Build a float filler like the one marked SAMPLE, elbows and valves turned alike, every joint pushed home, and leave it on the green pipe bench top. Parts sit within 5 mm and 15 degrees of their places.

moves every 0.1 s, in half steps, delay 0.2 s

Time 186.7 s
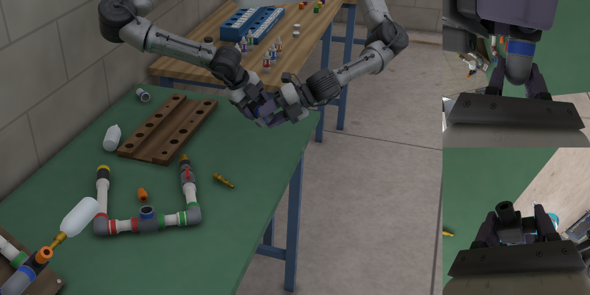C533 R516691599548586514569453554061e419627616 L519689581414550494549586513034e615660643

hold
R496494499
R492486498
R483470495
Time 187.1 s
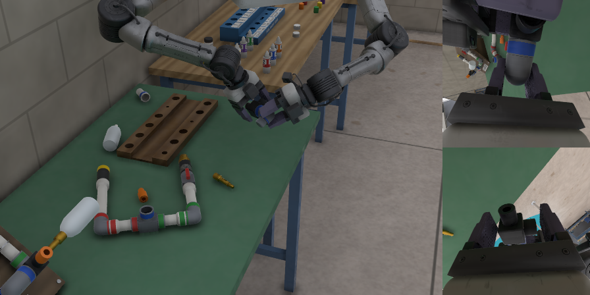C533 R516691599548586514569453555072e419627616 L519689580413550494549586513034e615660643

R475456492
R468452488502506501500
R464458482507514504500
R454478473514532509477e480474517
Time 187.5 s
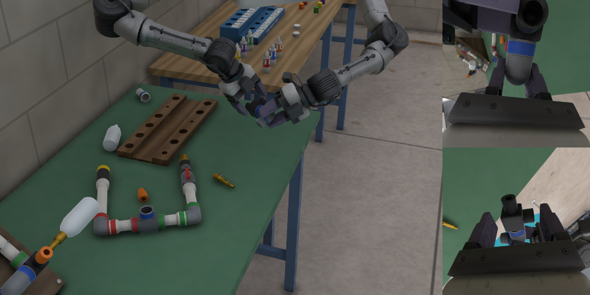C533 R512684598548586514569453555072e416624618 L519689580413550494549586513034e615660643

R446502460522556515500e480480517
R438520451528574519500e484490516
R436528449529582520500e488494513
R436530449529584520500 L500500500
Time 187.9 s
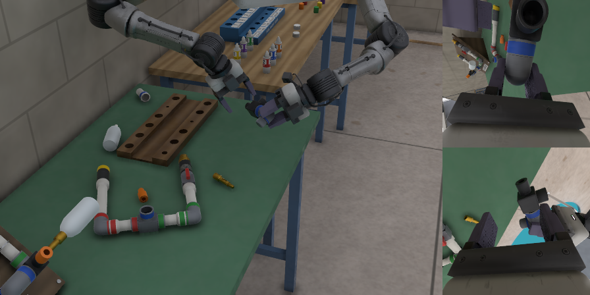C533 R502682591545589510585454526072e412619622 L519689580413550494549586513034e615660643

R435530448528584519500
R433530447528586517500
R433530447526586517500
R435530448524586516500
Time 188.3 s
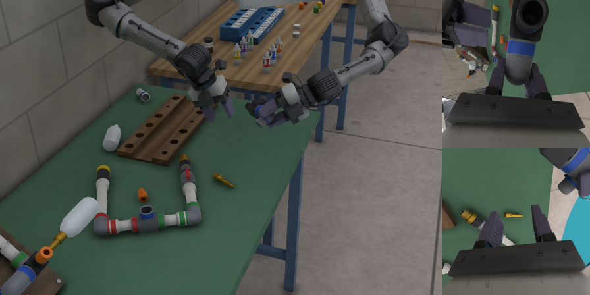C533 R489688580537593505588467465049e410619624 L519689580413550494549586513034e615660643

R436530451522588515500
R435530448521590515500e507500492
R435528448521588515500
R435528448519588514500
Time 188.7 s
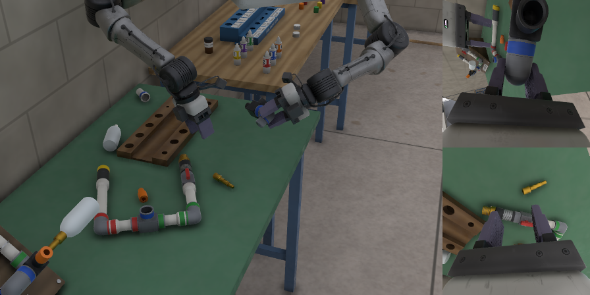C533 R475694570528596501551486415049e409620625 L519689580413550494549586513034e615660642

R436530451517590514500
R436530451515590513500
R434528450513588512500
R435528448512590514500e524508476
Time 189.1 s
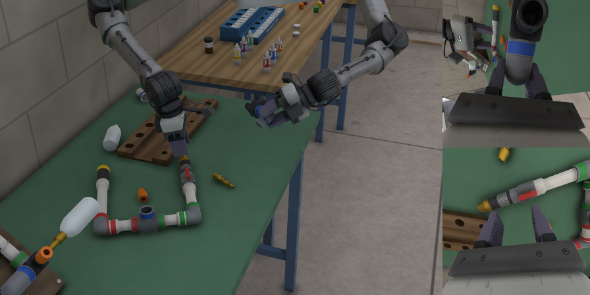C533 R462700559518598499491500400049e412621622 L519689580413550494549586513034e615660643

R434528450510590514500
R436528449508590513500
R436528451507590513500
R446524458505578512500
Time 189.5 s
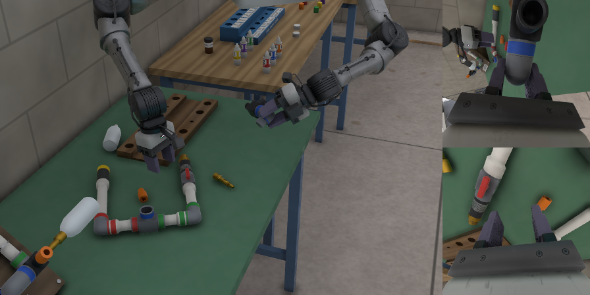C533 R448706549508600499433505426049e416623618 L519689580413550494549586513034e615660643

R460518468503558509500
R474512481502534507500
R490504493501516503500
hold
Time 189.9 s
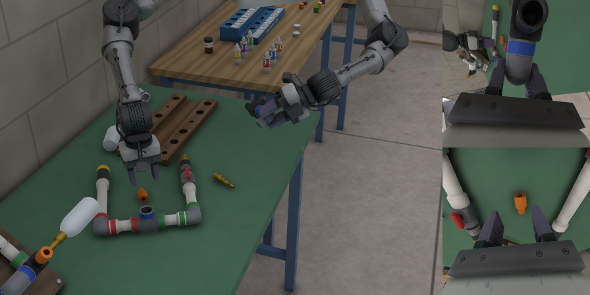C533 R438710541501600500406501467049e423627613 L519689580413550494549586513034e615660643

hold
hold
R499516497498498499500
R499534497
R500550500497498501500e520522490
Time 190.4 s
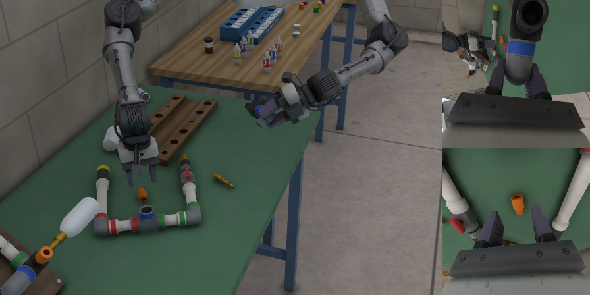C533 R437711540500600501404500471049e424628612 L519689580413550494549586513034e615660643

R502552501
R498546499
R500538500
R500530500
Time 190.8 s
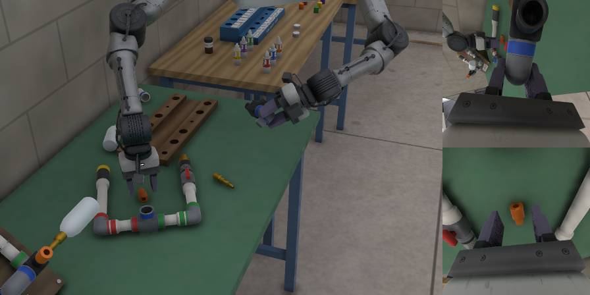C533 R437719540500600499405500470049e428632611 L519689580413550494549586513034e615660643

R501524498500500500460
R500514500500500500460
R500508500500500500460
hold
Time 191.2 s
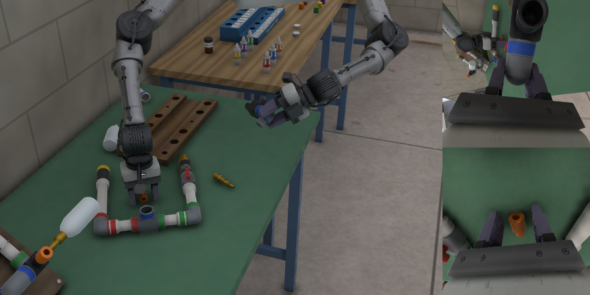C533 R437726540500600499405500470049e432637610 L519689580414550494549586513034e615660642

R500500500500500500461
hold
hold
hold
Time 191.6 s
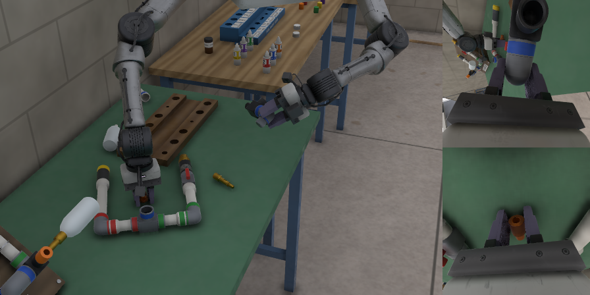C533 R437727540500600499405500470024e432638610 L519689580413550494549586513034e615660642

hold
hold
R500492500 L500502506513494498500
R500482500 L498506512529488494500
R498466499 L497510522552480489500
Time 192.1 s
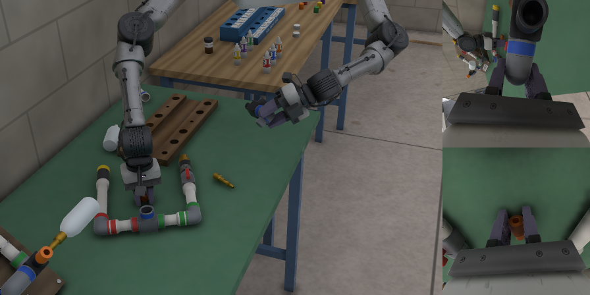C533 R437727540500600499405500470023e432637610 L519689580414550494549586514034e615660642

R500454500 L497512530568474484500e503474484
R511446506499498497500 L497514537577470480500e502472482
R527446515497496495500 L499514537581468481500e497478484
R551452531496492492500 L498514539581466481500e493486489
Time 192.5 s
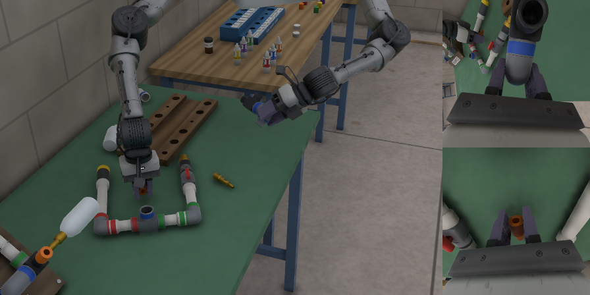C533 R437719540500600499405499470023e428633611 L519691586419558502550569553034e616657641

R576458545493490489500 L498514541584466480500e488490490
R595464551492490487500 L496512541583468482500e485494493
R605468552493492487500 L496512539581468481500
R610470551493492489500 L497510537581468481500
